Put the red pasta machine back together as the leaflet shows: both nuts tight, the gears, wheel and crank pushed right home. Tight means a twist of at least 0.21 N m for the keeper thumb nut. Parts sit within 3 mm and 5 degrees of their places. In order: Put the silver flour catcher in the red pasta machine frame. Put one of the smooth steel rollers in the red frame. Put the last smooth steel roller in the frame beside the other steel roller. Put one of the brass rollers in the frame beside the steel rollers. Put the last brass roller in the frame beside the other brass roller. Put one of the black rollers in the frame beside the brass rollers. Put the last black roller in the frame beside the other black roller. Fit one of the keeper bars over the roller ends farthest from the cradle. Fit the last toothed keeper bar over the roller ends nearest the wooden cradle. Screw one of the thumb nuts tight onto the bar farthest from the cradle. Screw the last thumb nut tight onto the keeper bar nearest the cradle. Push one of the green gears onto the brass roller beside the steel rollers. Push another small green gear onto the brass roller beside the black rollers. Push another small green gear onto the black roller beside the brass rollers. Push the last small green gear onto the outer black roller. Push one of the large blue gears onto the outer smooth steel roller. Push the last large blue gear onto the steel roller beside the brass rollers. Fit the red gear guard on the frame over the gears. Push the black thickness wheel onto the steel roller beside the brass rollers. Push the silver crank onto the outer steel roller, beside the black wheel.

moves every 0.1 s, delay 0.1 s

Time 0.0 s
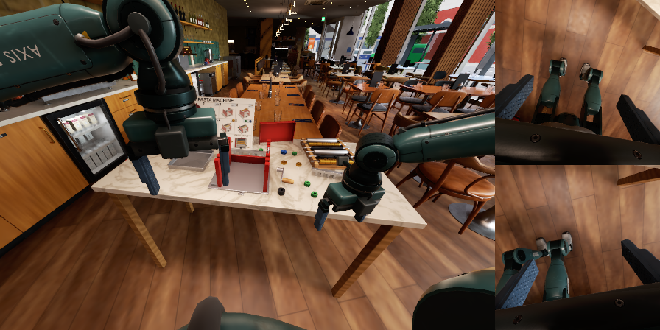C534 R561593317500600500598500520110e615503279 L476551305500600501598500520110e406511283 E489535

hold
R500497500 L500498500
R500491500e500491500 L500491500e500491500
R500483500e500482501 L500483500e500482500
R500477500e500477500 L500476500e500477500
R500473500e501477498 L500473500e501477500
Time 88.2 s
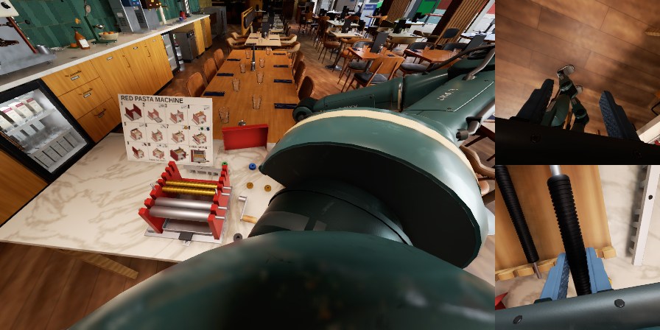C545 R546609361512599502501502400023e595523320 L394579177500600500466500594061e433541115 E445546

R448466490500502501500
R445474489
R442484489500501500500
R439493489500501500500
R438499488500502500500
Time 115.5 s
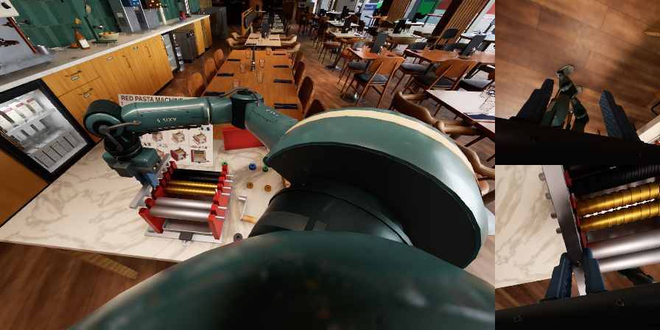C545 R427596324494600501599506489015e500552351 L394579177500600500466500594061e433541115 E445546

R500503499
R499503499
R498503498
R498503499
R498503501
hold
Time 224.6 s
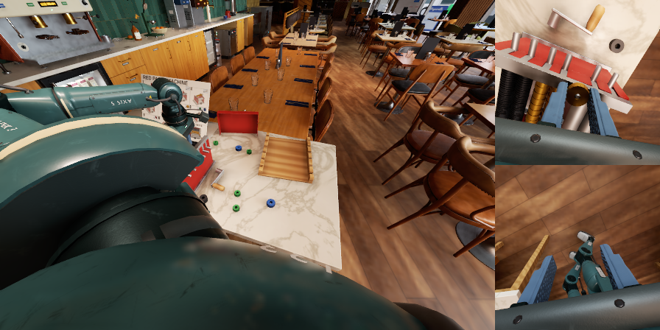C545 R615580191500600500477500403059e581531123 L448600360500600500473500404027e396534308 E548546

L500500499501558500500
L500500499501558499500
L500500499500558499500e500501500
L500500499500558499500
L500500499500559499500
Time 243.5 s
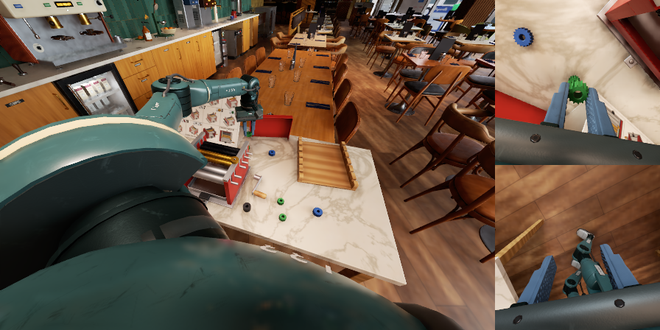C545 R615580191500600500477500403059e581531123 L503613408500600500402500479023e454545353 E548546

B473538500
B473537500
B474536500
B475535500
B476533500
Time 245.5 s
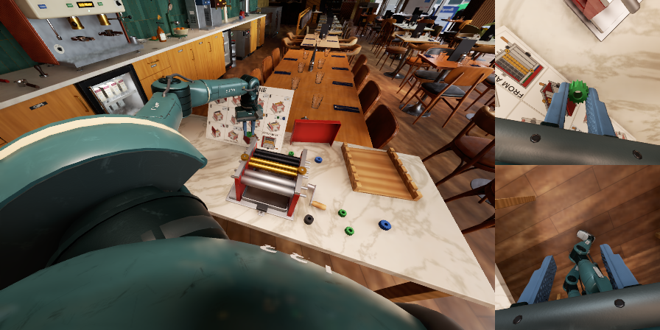C545 R615580191500600500477500403059e581531123 L503613408500600500402500479023e454545353 E548546

L496503496498502493500
L492505491496505485500
L487506484494508476500
L485505477493511469500
L485503471493512464500
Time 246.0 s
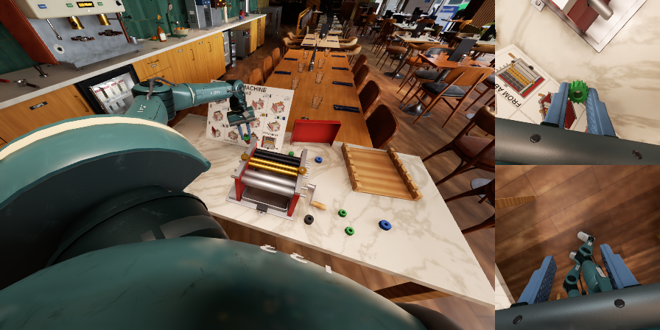C545 R615580191500600500477500403059e581531123 L499615402525596492404524487023e444546350 E548546

L486500468494512462500
L487498468496511462500
L487497468497509462500
L487495467498508460500
L487493465499506459500
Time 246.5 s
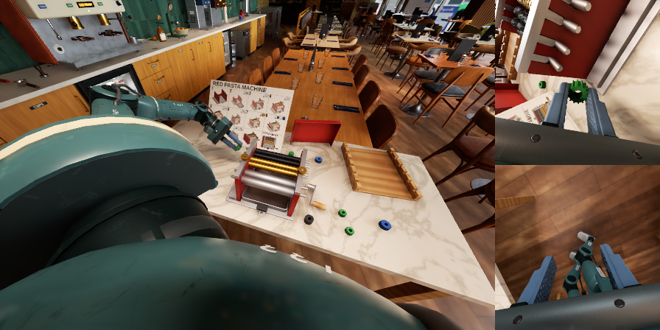C545 R615580191500600500477500403059e581531123 L492615387573564475434575498023e424545341 E548546

L487493466500504460500
L489493468501504463500
L495495474501503472500
L504497482500502484500
L508499490
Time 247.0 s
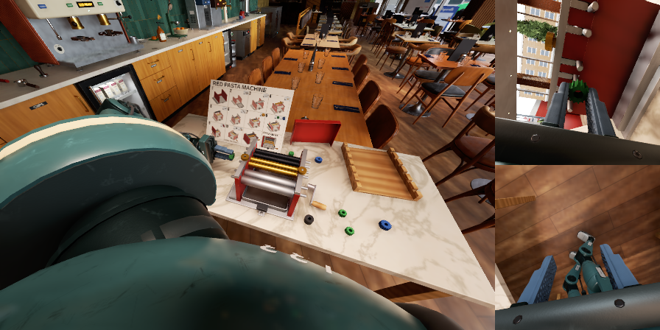C545 R615580191500600500477500403059e581531123 L487612368594503467497600501023e424553339 E548546

L506499496
L502500499500500499500
hold
hold
L500500499
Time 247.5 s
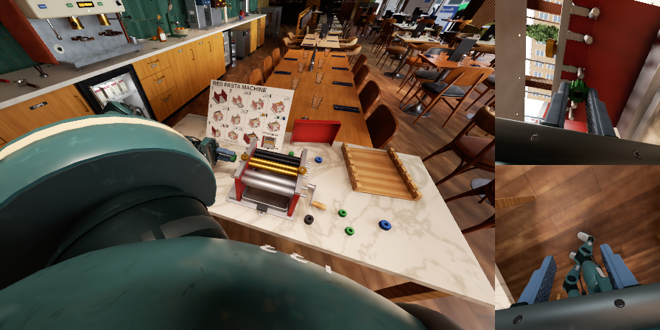C545 R615580191500600500477500403059e581531123 L489612367594500467501600500023e424554339 E548546

L500501497499500501500
L500502495
L499502494499501501500
L500502495499501501500
L502501496
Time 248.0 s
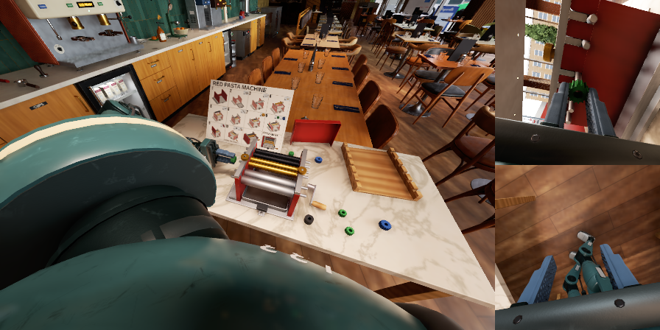C545 R615580191500600500477500403059e581531123 L489612365594500466499600499023e424554339 E548546

L504500497
L505500498
L506500499
L506500499
L506500498
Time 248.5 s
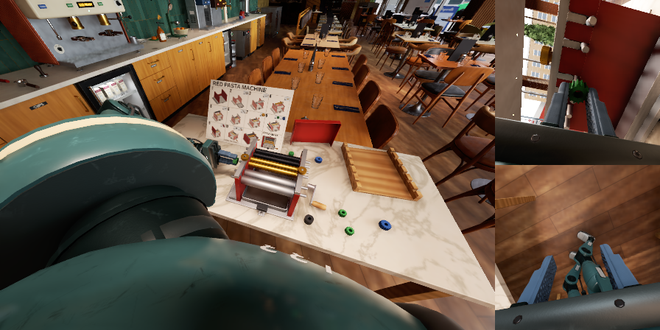C545 R615580191500600500477500403059e581531123 L491613364594501466499600499023e423553339 E548546

L505500498
L505500498
L505500497
L506500497
L506501497
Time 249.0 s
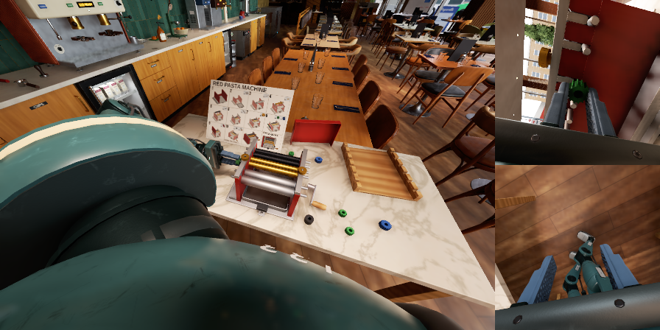C545 R615580191500600500477500403059e581531123 L494612362594500466499600499023e424553339 E548546

L506501497
L505501497499500500500
L505501497
L506501497
L506501497
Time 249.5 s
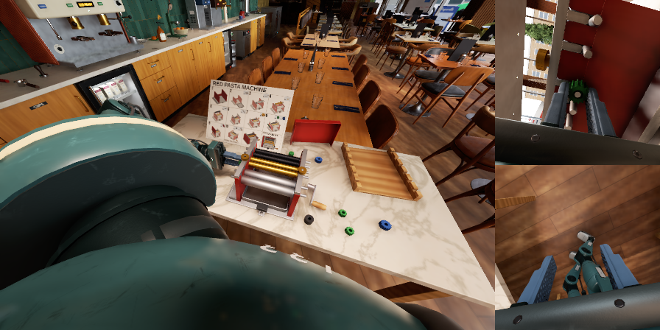C545 R615580191500600500477500403059e581531123 L497612361594500466499600498023e424553339 E548546

L506501497
L505501498
L503501498
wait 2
L501500500500500500500
hold
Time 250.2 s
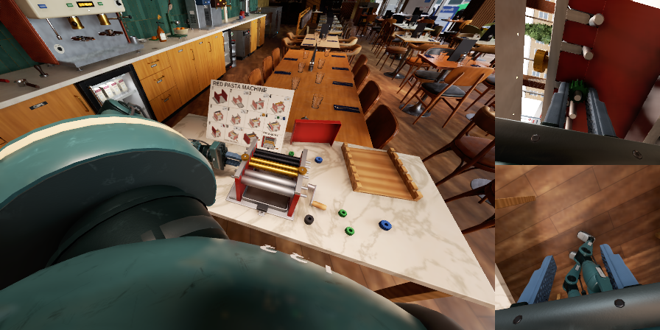C545 R615580191500600500477500403059e581531123 L498612361594500466499600498023e424553339 E548546

L501500500
hold
L500500500
hold
hold
hold
L500500500500500500511
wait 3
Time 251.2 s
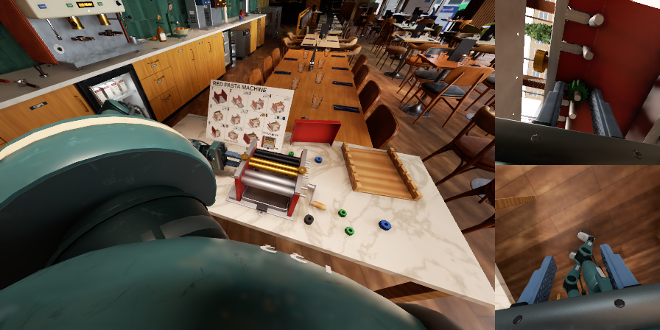C545 R615580191500600500477500403059e581531123 L498612361594500466499600498034e424553339 E548546

hold
L494500502
L485501505
L477498508501500501500
L474493510502500502500
L486479510504501506500
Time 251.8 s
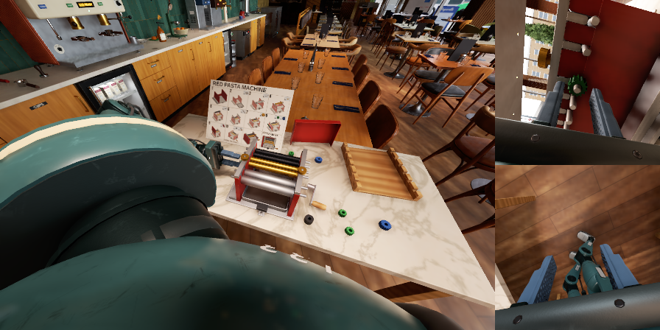C545 R615580191500600500477500403059e581531123 L493612363594501466499600499034e423553338 E548546

L504462508507501510500
L515451507509501512500
L519448505510501513503
L524451503510501514500
L530454500511502514500
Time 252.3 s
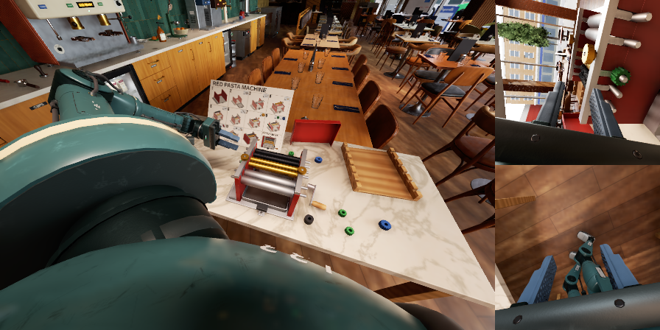C545 R615580191500600500477500403059e581531123 L494592367592522466481597512037e415534334 E548546

L538465492511502515500
L545479484511502515500
L550493478510503515500
L552503476508503514503
L552508475508503513500
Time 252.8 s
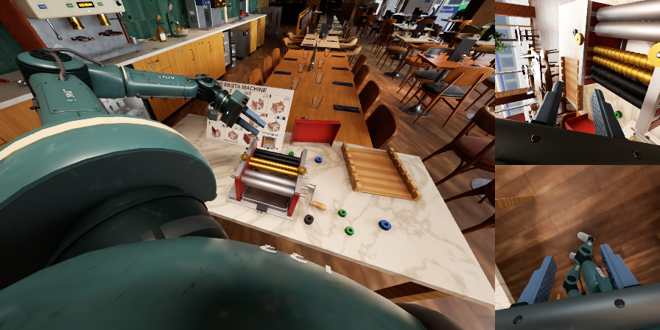C545 R615580191500600500477500403059e581531124 L516577361579553470457584534037e415529333 E548546

L551511475508503512500e535555524
L551513476508502512500
L552515476508502512500
L550519476508503513500
L548523476508504513500
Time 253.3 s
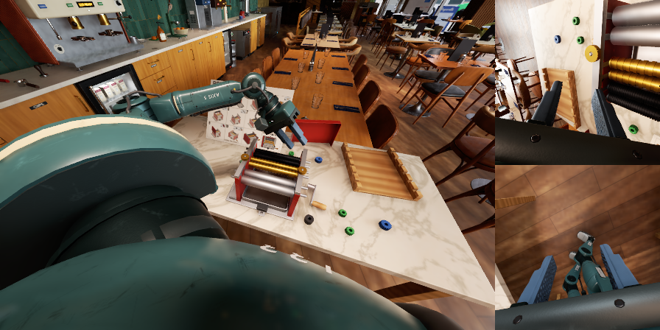C545 R615580191500600500477500403059e581531123 L544582348564573476443566548040e436555345 E548546

L545528476508504514500
L541533476508505516500
L537538477509506517500
L535541478509506517500
L533542479509506517500
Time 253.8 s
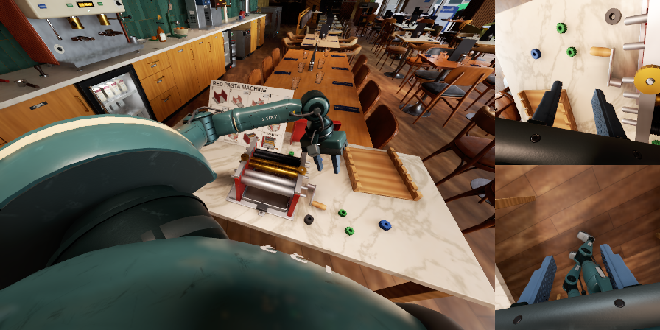C545 R615580191500600500477500403059e581531123 L567598336540590484433541562040e472565349 E548546

L532542479509506517500
L530540480508506517500
L528536482508506515503
L522529486507505512500
L515521489504503508500
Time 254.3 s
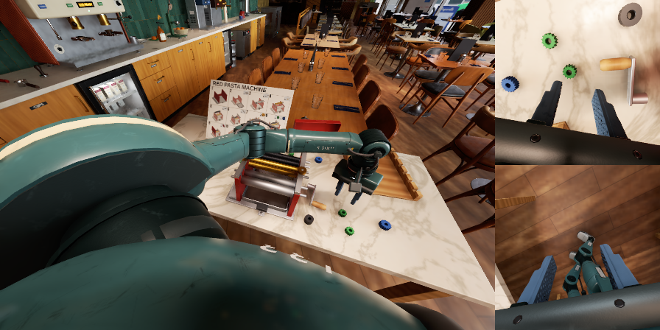C545 R615580191500600500477500403059e581531123 L584620325508600496433509573043e506567337 E548546

L508511494502501504500
L503504498
hold
L500500501500500500500
hold
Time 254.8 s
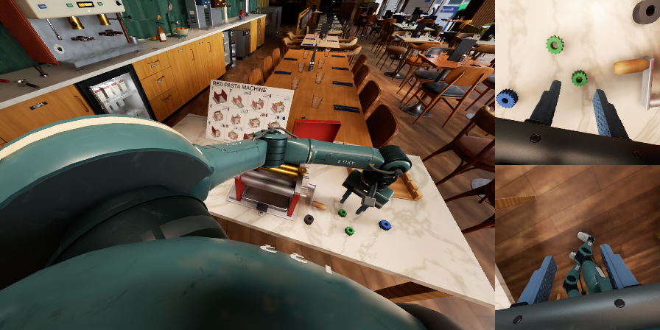C545 R615580191500600500477500403059e581531123 L589626322500600500434500576043e514567330 E548546

hold
L500508501
L499518503500500500496
L499524503
L499525502
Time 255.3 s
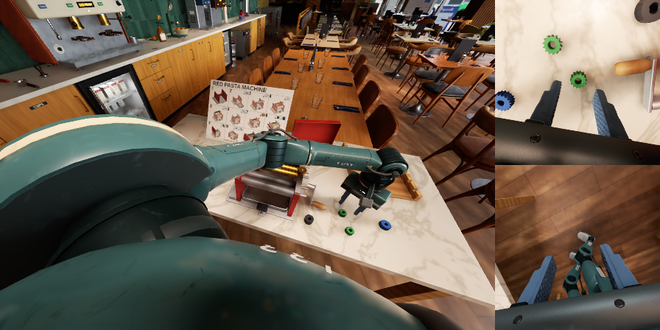C545 R615580191500600500477500403059e581531123 L589628322500600500434500576043e515568330 E548546

L499523500
L500520500
L500514500
L500506500500500500497
hold
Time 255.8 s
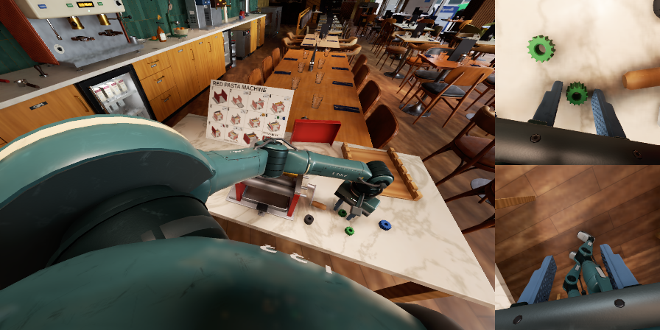C545 R615580191500600500477500403059e581531123 L588641323500600500435500576039e515572327 E548546

hold
hold
hold
L500500501500500500464
hold
hold
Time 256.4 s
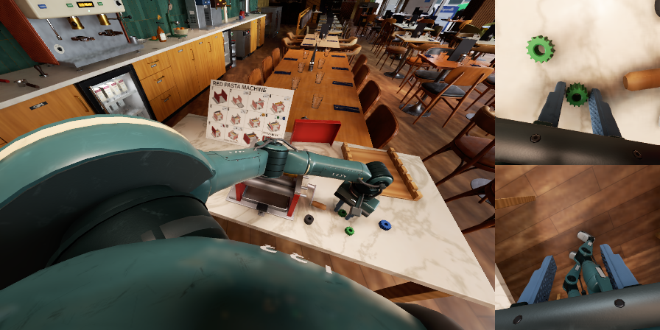C545 R615580191500600500477500403059e581531123 L588641323500600500435500576028e515572327 E548546

hold
L500496500
L500486500
L498476501
L493468505
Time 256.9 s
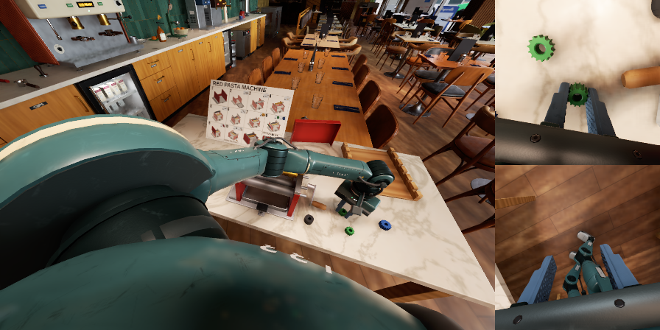C545 R615580191500600500477500403059e581531123 L588638323500600500435500576023e515571327 E548546

L486464510
L476461519
L467460524
L464459526
L464459526499500500500
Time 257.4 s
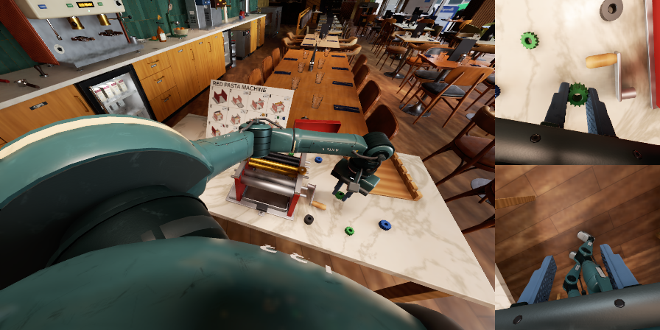C545 R615580191500600500477500403059e581531123 L578619331500600501435500576023e504565339 E548546

L464458527
L463460527499500500500
L461463527498499498500
L458468527496498494500
L455475526495496490500
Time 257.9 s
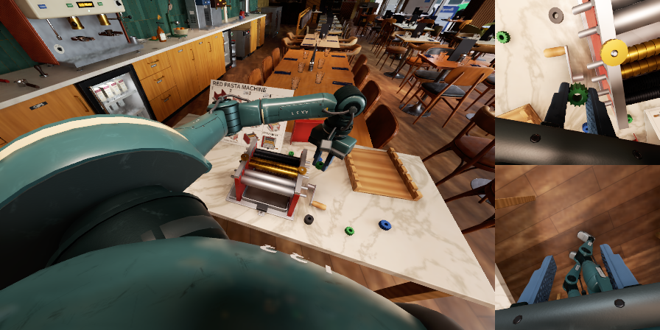C545 R615580191500600500477500403059e581531123 L558597345502600499434502575023e484556350 E548546

L452482525493495486500
L451489524492494483500
L450494523490493480500
L450498522489492478500
L449500522488492478500
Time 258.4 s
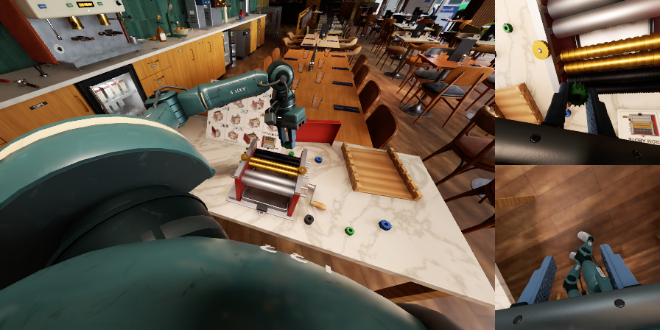C545 R615580191500600500477500403059e581531123 L535588357526596490431526568023e445551349 E548546

L448502521487492477500
L450505519487492477500
L456511516486493476500
L460516514485494476500
L466524510482494474500
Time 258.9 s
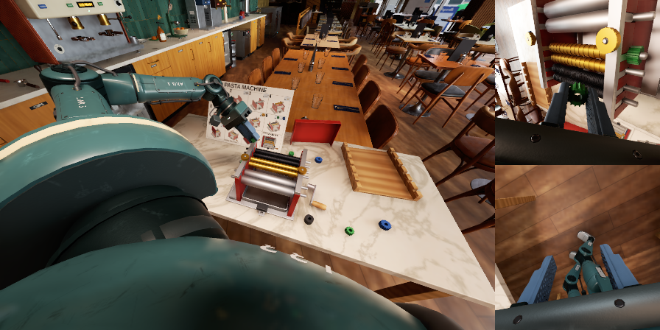C545 R615580191500600500477500403059e581531124 L506591368567569473445571545023e415533334 E548546

L472532505479495471500
L478537502479495469500
L482538501479496470500
L491529498484497477500e527550511
L504515495492498487500
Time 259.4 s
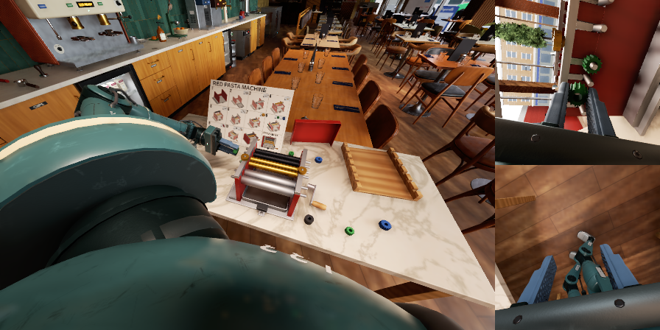C545 R615580191500600500477500403059e581531123 L492606370592521465482598511023e422548339 E548546

L510503496497500495500
L506501497
hold
hold
hold
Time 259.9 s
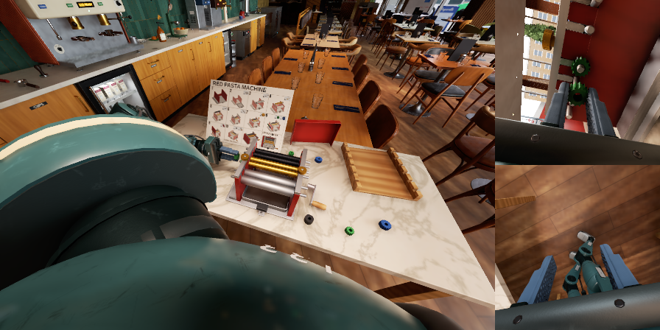C545 R615580191500600500477500403059e581531123 L492613369594501466499600498023e427556340 E548546

L501499500
L502499500
L503500500
L505500499
L506500498
L505500498
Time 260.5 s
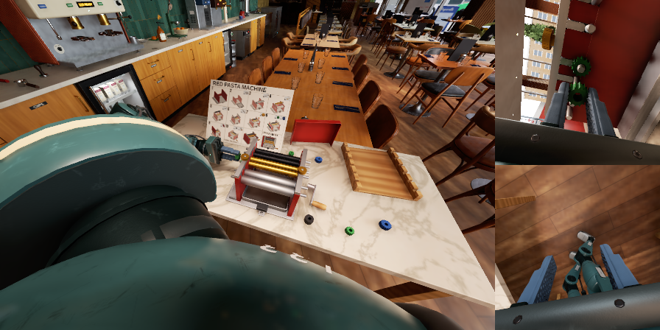C545 R615580191500600500477500403059e581531123 L493612369594501466499600498023e427556340 E548546

L505500498500499501500
L505500499
L505500499500500500500
L506501500
L506501499
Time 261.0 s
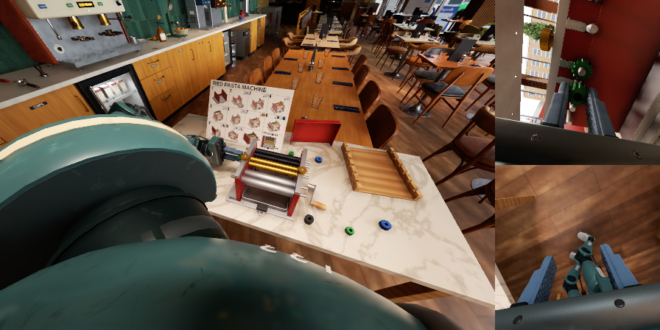C545 R615580191500600500477500403059e581531123 L496612368594501466498600498023e427555340 E548546

L506501499
L507501499
L507501499
L506501499
L506501499
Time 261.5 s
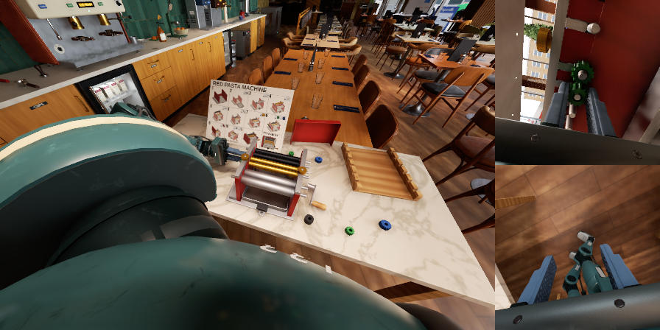C545 R615580191500600500477500403059e581531124 L499612367594501466499600498023e427556341 E548546

L506501499
L506501499
hold
hold
hold
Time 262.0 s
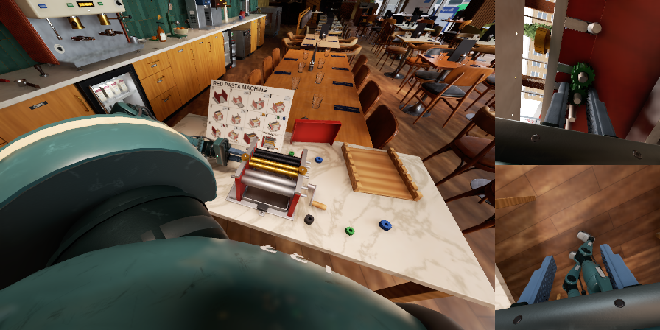C545 R615579191500600500477500403059e581531123 L501612367594501466499600498023e428556341 E548546

L501500500
hold
hold
hold
L500500500
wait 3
L500500500500500500511
hold
hold
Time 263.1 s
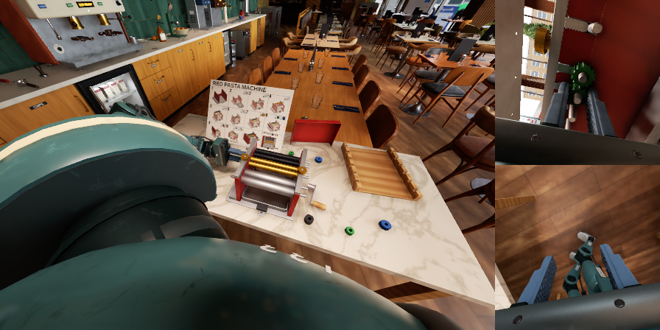C545 R615580191500600500477500403059e581531123 L501612366594501466498600498024e427556340 E548546

hold
L499500501
L492500503
L484501507
L477500513501500502500
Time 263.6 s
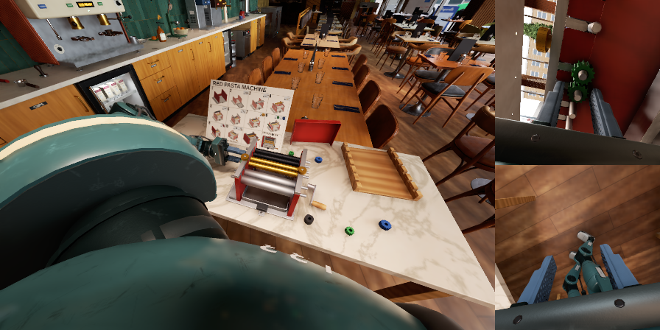C545 R615580191500600500477500403059e581531123 L498612367594501466498600498034e427556340 E548546

L479499519502499505500
L495498532507497511500
L515498543511495518503
L526497549512494523500
L531497549513493525503
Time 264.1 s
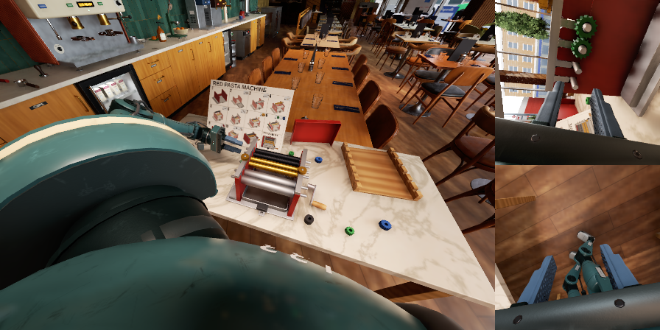C545 R615580191500600500477500403059e581531123 L495612381594519471482598508036e428554341 E548546

L538499543514493525500
L545502535514494525500
L550504527513495525500
L552505521513495525503
L553506517513495526500e545488516
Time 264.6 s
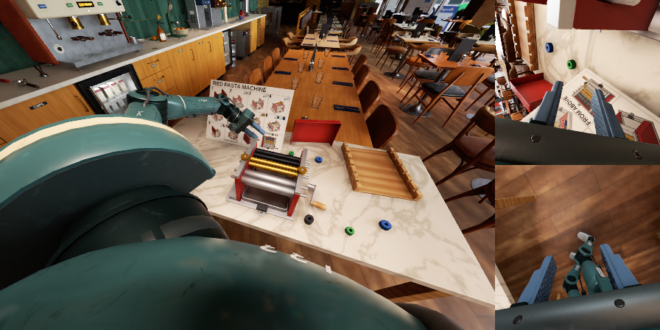C545 R615580191500600500477500403059e581531123 L519612404573568493436572528042e439550348 E548546

L552508512513496527500e555485515
L549513500513496528500e558485511
L545520487512496528500e560485505
L539522479511497526500e560489500
L532521477510497524500
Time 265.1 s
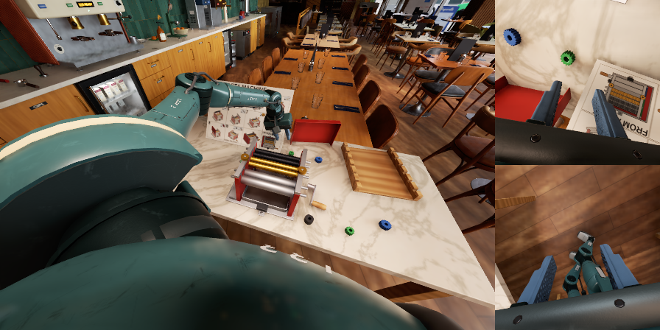C545 R615580191500600500477500403059e581531123 L545619404532593516410526534042e467543354 E548546

L523516481508497518500
L516510487505498511500
L508505494502499506500
hold
hold
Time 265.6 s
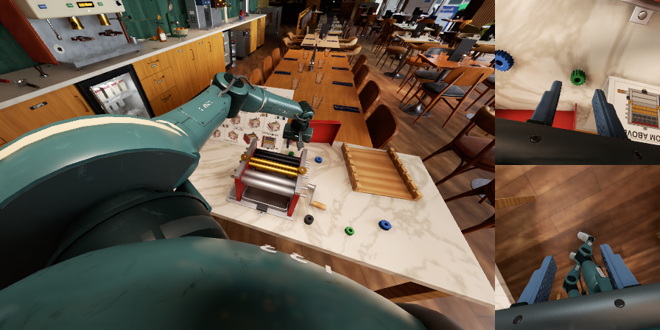C545 R615580191500600500477500403059e581531123 L555626397509596526406500533042e489543351 E548546

hold
hold
L500507503
L501515507
L502520509
L503520510500500500497
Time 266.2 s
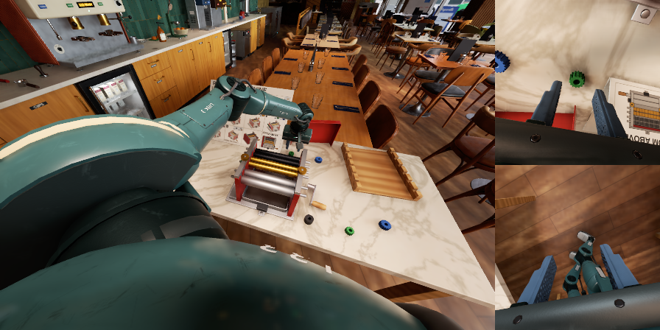C545 R615580191500600500477500403059e581531123 L555629399509596526405500533042e491545350 E548546

L503520508
L502519506
L501516505
L501513504
L501508502
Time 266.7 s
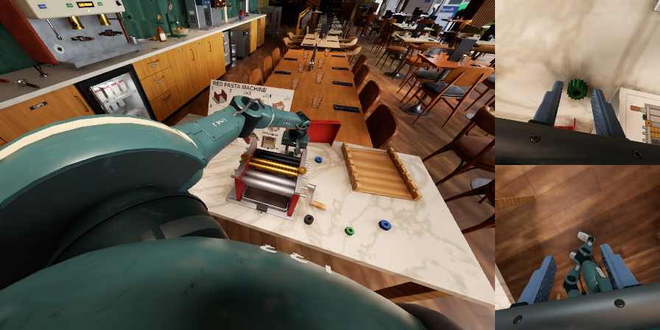C545 R615580191500600500477500403059e581531123 L556639403508596526405500533039e498555345 E548546

hold
hold
L500500500
L500500500500500500462
hold
hold
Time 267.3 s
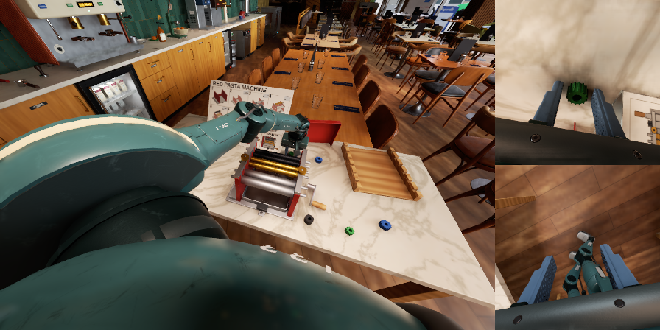C545 R615580191500600500477500403059e581531123 L556641403509596526405500533039e500557344 E548546

hold
hold
hold
L500498500
L500489499
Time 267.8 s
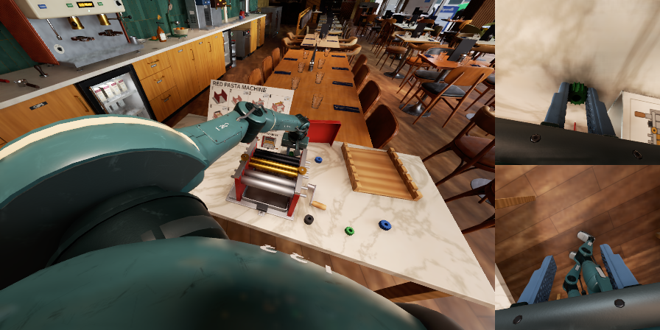C545 R615580191500600500477500403059e581531123 L556641403509596526405500533023e500557344 E548546

L498478498500500499500
L491469498499500495500
L483466498498500490500
L471464498496499482500
L462462498494499476500
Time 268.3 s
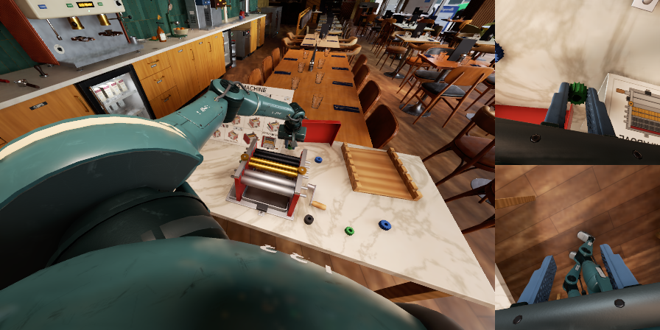C545 R615580191500600500477500403059e581531123 L551627402519595525406510532023e486546351 E548546

L458460499494499473500
L458460499494499472500
L456462497493499472500
L453466495493499472500
L454476491493500474500
